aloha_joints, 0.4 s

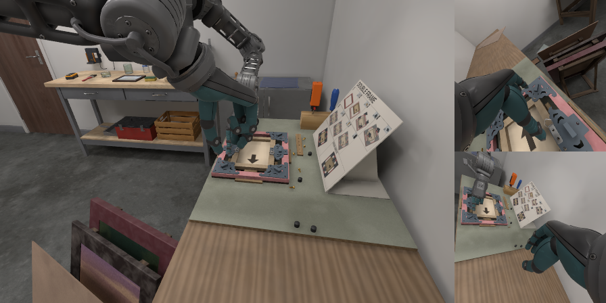R joints 61 105 -71 122 120 -51 -50, 381 -400 1193, 0 0 -100, 58 82 0, 25, tips 15 27 125, 24 67 126, 6 67 125, -10 40 66. L joints 39 44 -90 122 48 -49 -11, 243 23 945, -4 7 -100, 0 100 7, 72, tips 15 12 123, 15 -105 124, 6 -44 75, -10 -40 66. Torso joints 548. Base. Camera 509 -735 1392, -31 80 -52, 94 34 -5
[0.680, 0.768, -1.564, 2.134, 0.835, -0.851, -0.185, 0.75, 0.015, 0.012, 0.123, 0.015, -0.105, 0.124, 0.006, -0.044, 0.075, -0.010, -0.040, 0.066, 1.060, 1.835, -1.235, 2.121, 2.090, -0.890, -0.871, 0.26, 0.015, 0.027, 0.125, 0.024, 0.067, 0.126, 0.006, 0.067, 0.125, -0.010, 0.040, 0.066, 0.548, 0.000, 0.000, 0.000]

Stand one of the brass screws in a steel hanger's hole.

[0.680, 0.767, -1.564, 2.133, 0.835, -0.852, -0.184, 0.75, 0.015, 0.013, 0.123, 0.015, -0.106, 0.124, 0.006, -0.044, 0.075, -0.010, -0.040, 0.065, 1.060, 1.834, -1.235, 2.120, 2.090, -0.891, -0.871, 0.26, 0.015, 0.026, 0.125, 0.024, 0.067, 0.126, 0.006, 0.067, 0.125, -0.010, 0.040, 0.066, 0.548, 0.000, 0.000, -0.217]
